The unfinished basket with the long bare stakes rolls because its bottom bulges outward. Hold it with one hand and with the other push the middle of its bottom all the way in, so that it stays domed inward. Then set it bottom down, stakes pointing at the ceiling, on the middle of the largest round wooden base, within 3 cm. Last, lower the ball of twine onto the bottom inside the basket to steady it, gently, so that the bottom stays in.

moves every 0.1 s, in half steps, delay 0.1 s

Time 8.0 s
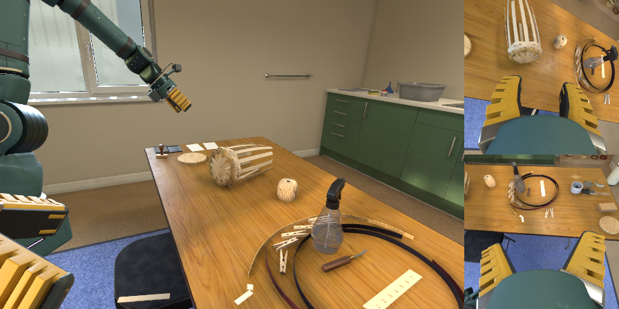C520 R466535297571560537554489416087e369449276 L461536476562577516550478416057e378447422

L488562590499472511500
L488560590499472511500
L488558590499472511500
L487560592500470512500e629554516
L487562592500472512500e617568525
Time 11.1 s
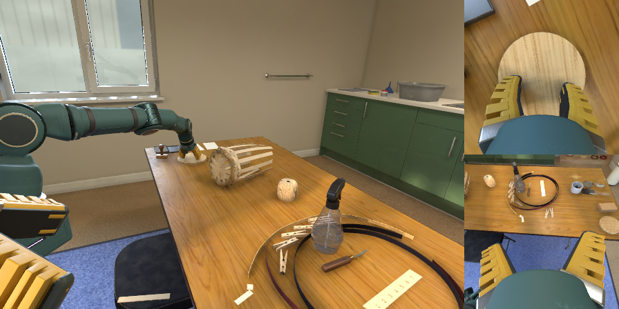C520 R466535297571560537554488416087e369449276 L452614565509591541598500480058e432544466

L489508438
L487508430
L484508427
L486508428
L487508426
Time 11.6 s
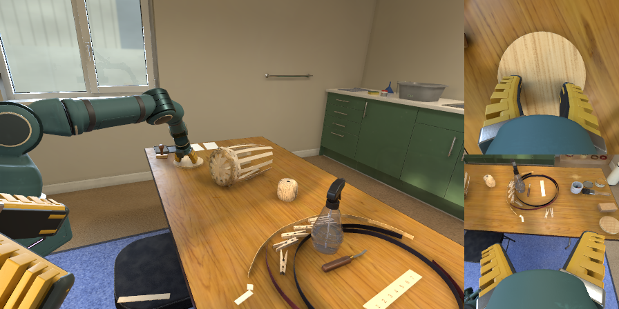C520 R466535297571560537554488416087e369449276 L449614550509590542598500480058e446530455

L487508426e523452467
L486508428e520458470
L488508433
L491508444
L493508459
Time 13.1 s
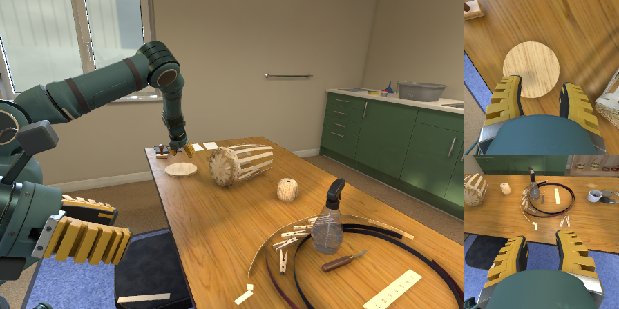C520 R467544318571550549560492421041e383452282 L452592523509591541596504471057e453498435

R503546599513488489500 L556408467500524512500
R504544597511488488500 L564422465500524512500
R504544601514486487500 L576428460499524511500
R503544599513486489500 L584446454499522511500
R503544599513488489500 L590458448499522511500e524510442
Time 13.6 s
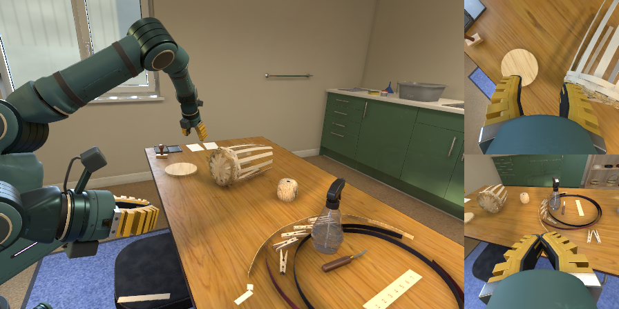C520 R469556345569536563569494428000e405462296 L468568514508592539587513451057e455487419

R504544597513488489500 L593472447499520511500e525518448
R503544599513488489500 L594480448501520510500e523520456
R503544599513488489500 L599486448499520509500
R503544599513488489500 L596496453499520509500
R504538590511488488500 L575526474500514507500
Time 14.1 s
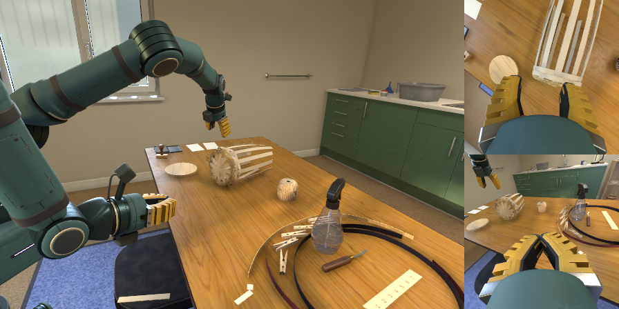C520 R470569373564520574576495435000e422480312 L494560499507593537574520436057e461491405

R502534577510490490500e528560553 L553552496500510504500
R500526556507492495500 L527554509
R501516535504496498500 L508538514
R500506516502498497500 L500522507
R500502507501498498500 L500510504
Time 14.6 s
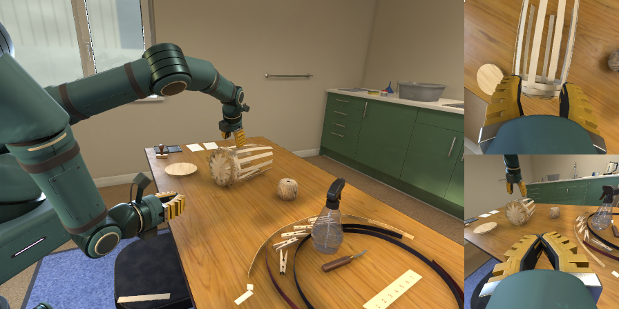C520 R471577391559510580581494441000e428494324 L506570497506593536568523430057e466502407

hold
hold
R500500500
hold
hold
L504516509
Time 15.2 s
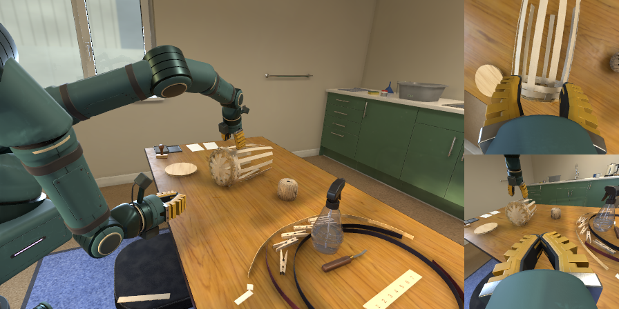C520 R471577392559509581581494442000e429495324 L506572498506593536568523430057e466503408

L506530517499500502500
L506536517
L502530513
L499524506
L495522504
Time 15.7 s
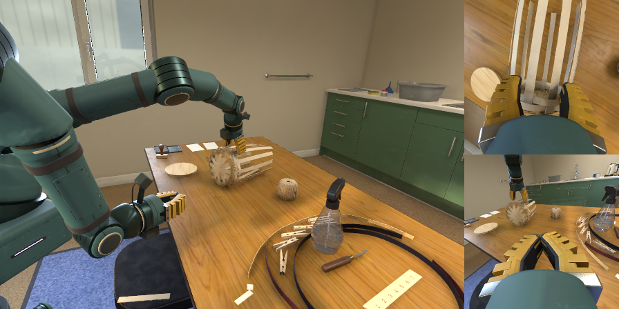C520 R471577392559509581581494442000e429495324 L507579501505593536567523430057e467508412

L498522503
L498518503
L498510503
hold
hold
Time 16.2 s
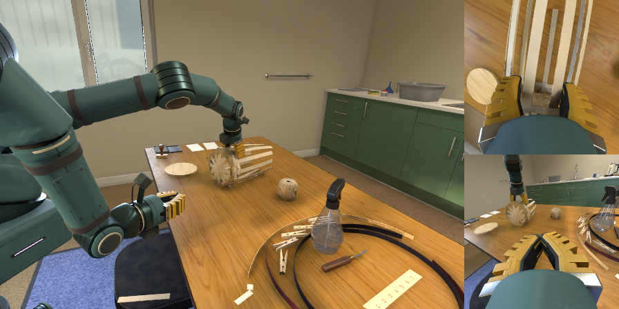C520 R471577392559509581581494442000e429495324 L506583502505593536567523430058e467511414

L501500498500500500460
L500500500500500500460
L500500500500500500460
hold
hold
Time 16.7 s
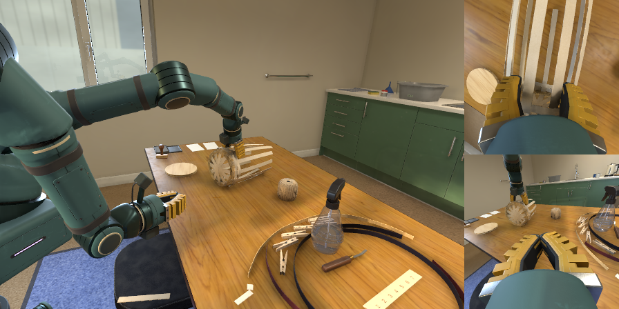C520 R471577392559509581581494442000e429495324 L506583502505593536567523430055e467511414

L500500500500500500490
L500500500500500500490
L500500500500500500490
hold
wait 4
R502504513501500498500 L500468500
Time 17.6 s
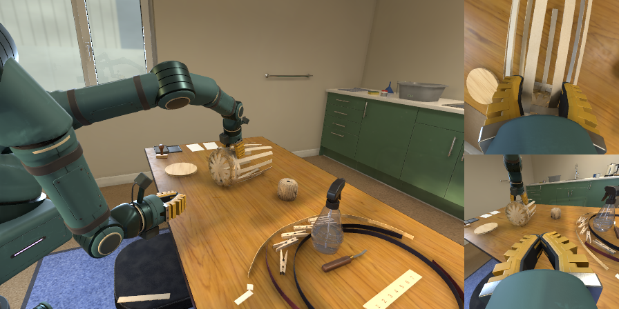C520 R471577392559509581581494442000e429495324 L506583502505593536567523430054e467511414

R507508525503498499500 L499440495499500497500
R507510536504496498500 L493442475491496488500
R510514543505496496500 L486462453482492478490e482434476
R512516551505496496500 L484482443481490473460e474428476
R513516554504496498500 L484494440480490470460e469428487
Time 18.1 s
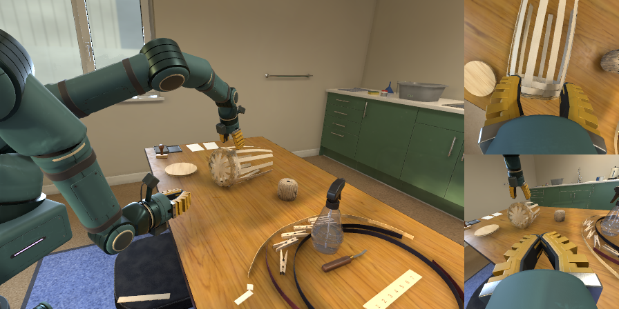C520 R473580401557505582582494444000e430500328 L504572495515595529572509431058e464499410

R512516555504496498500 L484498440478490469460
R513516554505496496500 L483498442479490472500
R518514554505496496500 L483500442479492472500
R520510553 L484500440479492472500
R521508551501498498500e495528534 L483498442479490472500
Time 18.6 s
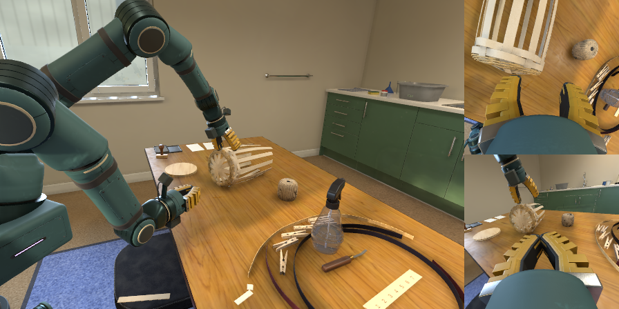C520 R477584416553500585584493447000e431510336 L500571479539591514576476439058e453480409

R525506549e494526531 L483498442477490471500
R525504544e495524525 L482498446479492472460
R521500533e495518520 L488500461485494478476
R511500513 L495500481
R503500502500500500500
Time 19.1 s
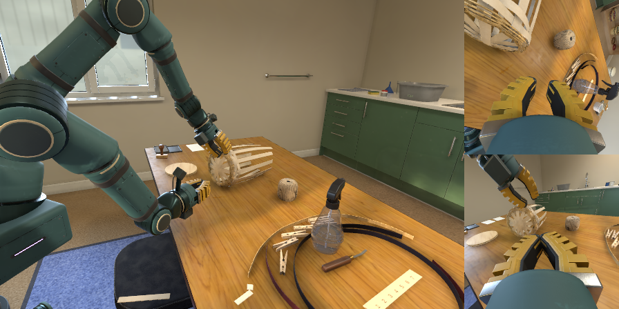C520 R483585427553499585585493447000e430517344 L496571466559581503571450451020e441468415

hold
R500500500 L500500500500500500540
L503498511504502505540
L508496523508504514540
L512496535513508521540
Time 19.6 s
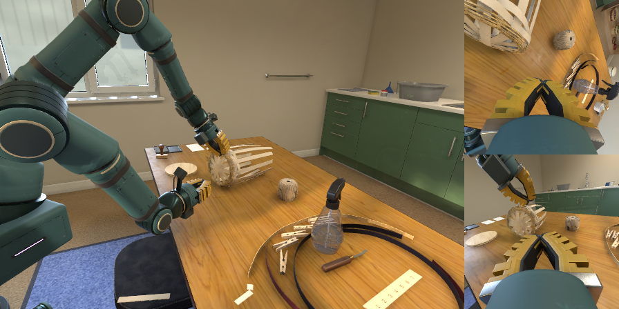C520 R483585427553499585585493447000e429518344 L496571467557582504572453449000e441468415

L515494543517510526540
L516492548519508527529
L516492548519508527500
L516492548521510528500
L518492549520510530500
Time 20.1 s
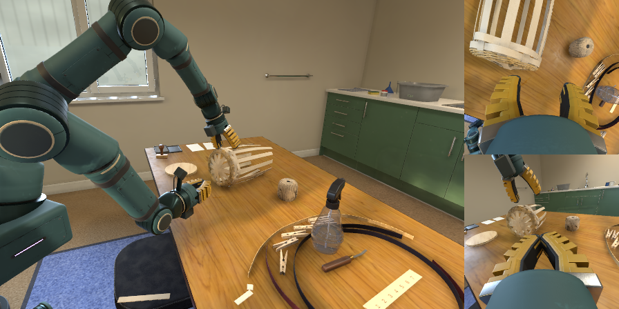C520 R483585427553499585585493447000e429517344 L500569479536592514575480437059e450476409

L518492549520510530500
L516494548521510528500
L514498547519508527500
L515502546517508526500
L511512536512506516500
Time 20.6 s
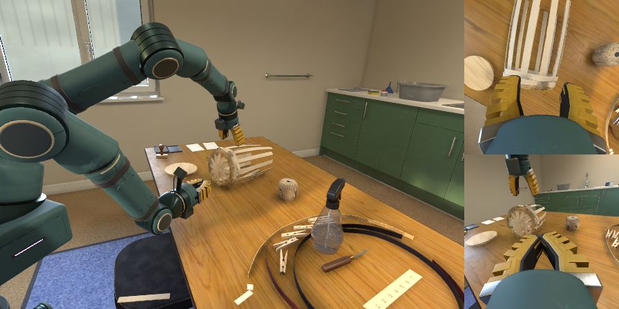C520 R483585427553499585585493447000e429517344 L505567493512595529570512430059e461492407

L506522522505502507500
L503520511503500502500
L501510505
hold
hold
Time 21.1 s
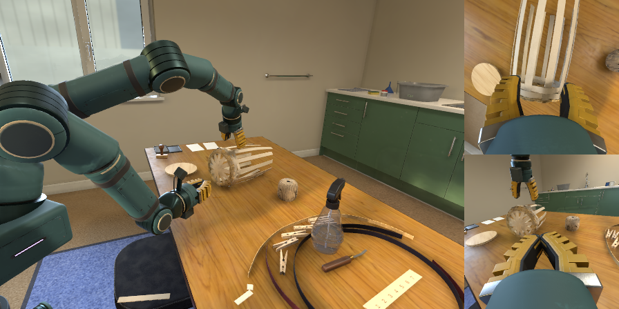C520 R483585427553499585585493447000e429517344 L506571497507594533568520430059e464500410

L500500500
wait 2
L499518509500502500500
L499534518500504500500
L498538520
L499530513
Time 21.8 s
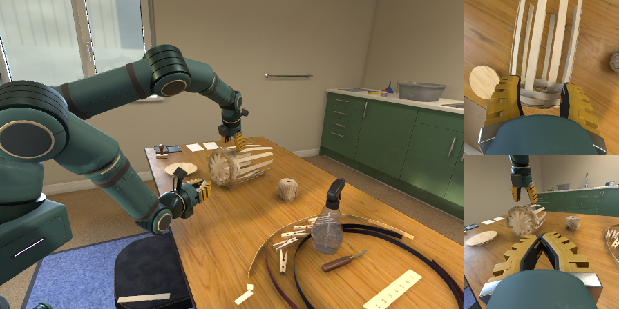C520 R483585427553499585585493447000e429518344 L506576500508594533567520428059e465502412

L499524506
L496524502
L498522503
L498518503
L499510502
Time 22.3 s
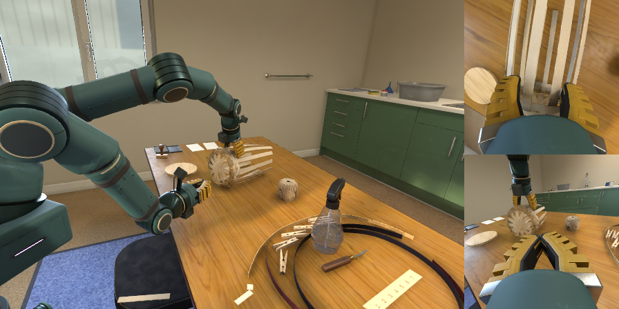C520 R483585427553499585585493447000e429517344 L506582501508594533567520429059e465506415

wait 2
L500502500500500500490
L502502501500500500490
L500502500500500500490
hold
L500502500500500500490
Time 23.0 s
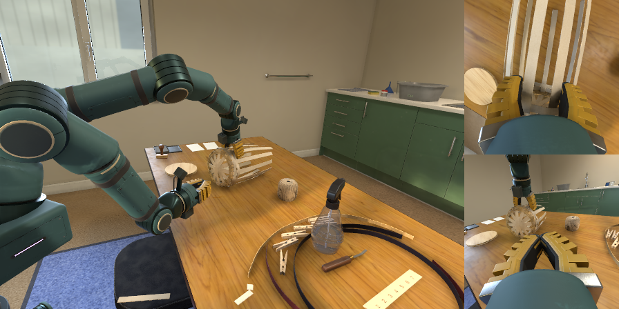C520 R483585427553499585585493447000e429518344 L505583501508594533567520429055e465507415

L502502501498500499490
L502502501498500499490
L500502500
hold
L500502500500500500500
hold
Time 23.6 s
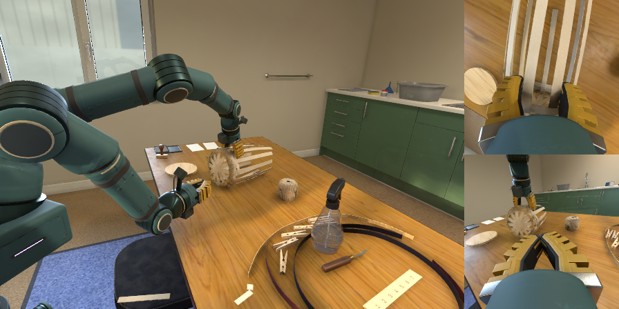C520 R483585427553499585585493447000e429518344 L505583502508594533567519428054e465507415

R501500503 L500488500
R502500504 L500462500
R503500506 L497444489497498494500e492462486
R503500506 L492446470490496485500
R505498507 L487466454484492479500
R505498507 L485486445482490476500
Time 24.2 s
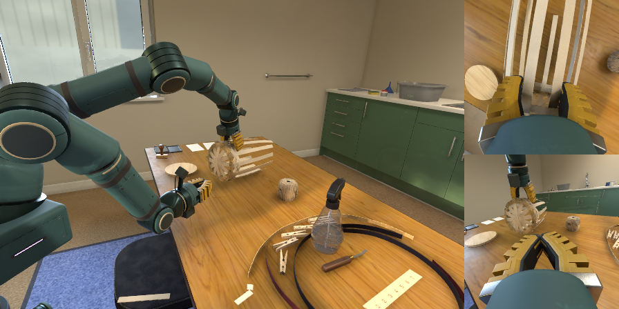C520 R484585428553499585585493448000e429518345 L505574498513595530569513429054e463499413

R505500507 L484496443481490473500
R505500507 L484498440479490472500
R505500507 L484498440479490472500
R503500506 L483498442479490472500
R503500506 L484498440479490472500
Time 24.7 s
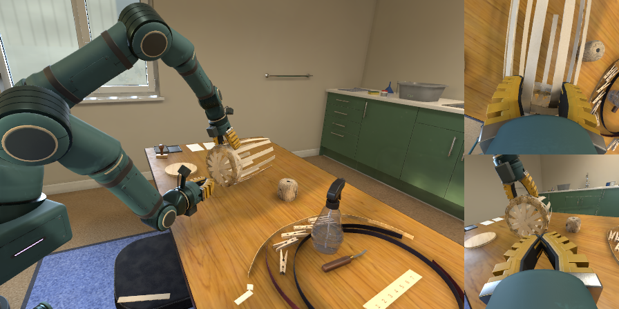C520 R485585430553499585585493448000e429520346 L500572483535592515575482436054e453480412

R502500504 L484498440479490472500
R502500504 L484498443481490473500e454462520
L486498448483490474500
R502500504 L488498456484492479500
L493498473489496487500
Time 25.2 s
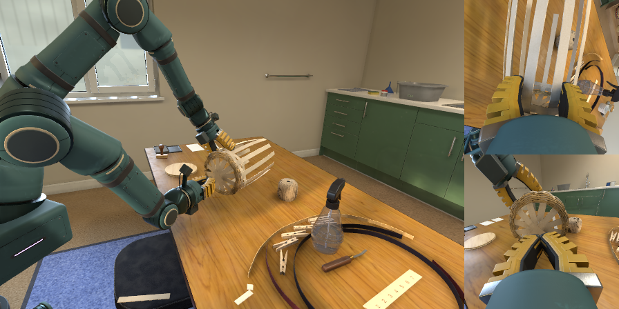C520 R486585432553499585585493448000e429520347 L496571467557582504572452450054e439468417

L496500486495498493500
R502500501 L497500494498498496500
L498500496
R500500500
hold
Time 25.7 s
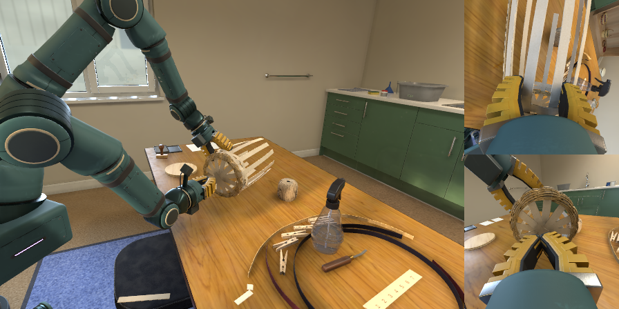C520 R486585432553499585585493448000e429521347 L495571462563578502570444455054e437466418

hold
hold
R512500519
R526502535501498498500
R525504537
R519502527500498500500 L502500501498502499500
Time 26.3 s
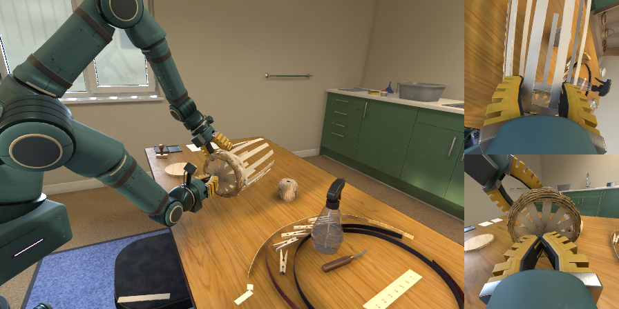C520 R489585436552498585585493448000e428524349 L495571462563578502570445455054e437466418

R511500518 L501500498491508504500
R506500510 L501502498483512509500
L501502498481516512500
L502502497481516512500
R502498501 L500502496480516514500
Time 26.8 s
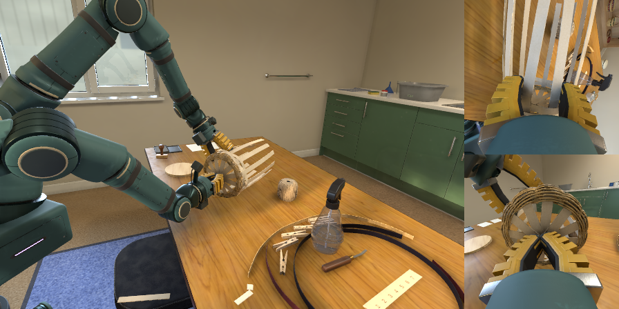C520 R492585440551498586586493449000e427529351 L495571462558581489569444454054e439468420

R502500504 L499502497480516514500
R503500506 L498502499482514511500
R503500506 L500502500483512509500
R503498506 L499502497486512508500
R504498509 L500502496488510509500
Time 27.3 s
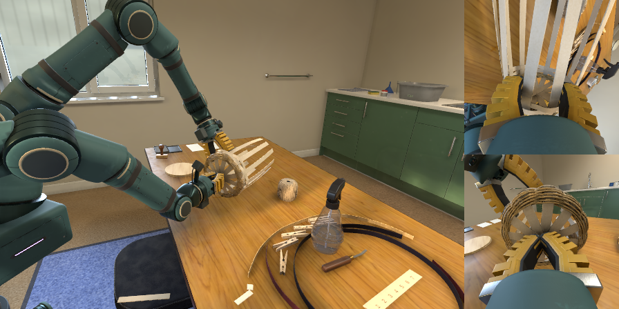C520 R493585441551498586586493449000e427529352 L495572462546583468569444455053e444474422

R504498509 L500502496489510507500
R503496511 L500502496490510506500
R505496512 L500502496493506505500
R506496513 L499502495
R506496513
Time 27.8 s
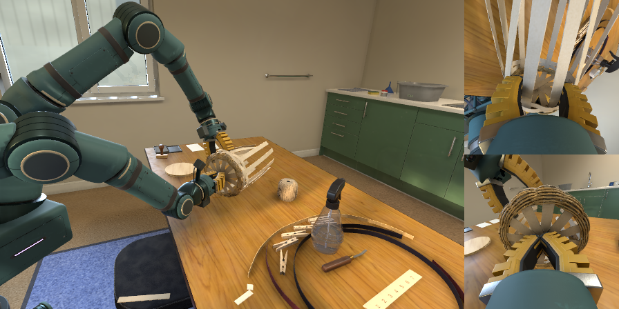C520 R494585443552499586585493449000e427531353 L495572462538582458569444454053e447478424

R505496512
R503496511
hold
hold
hold
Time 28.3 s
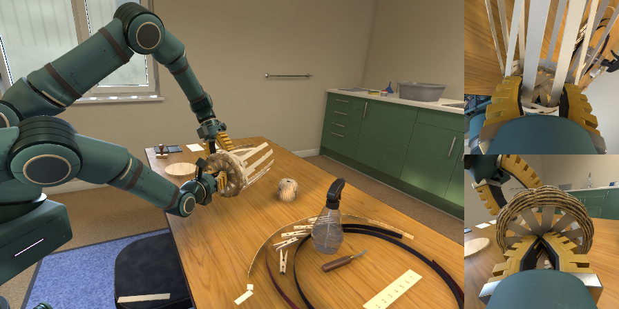C520 R495585445552498586585493449000e426533354 L495572462538582458570445454053e447479424

R487498479
R473498455e511452476
R462500434e513440466
R452502422e516442456 L498498503502500497500
R452502415e515446449 L487500515509500492500
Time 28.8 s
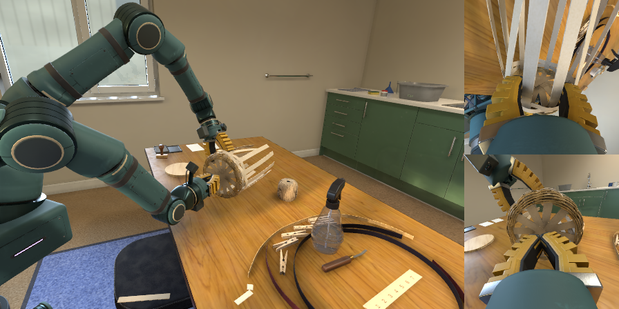C520 R488585434551498586585493449000e428524349 L495572461538582457569444454053e447479424

R453500413e513452450 L472502528517498487500
R456494412500504500500e509454452 L458504541523498481500
R461488411500508500500e506454453 L452504548526500478500
R465482408500510500500e504454452 L450506552529500477500
R468480410501510498500e502456453 L450506552532500477500
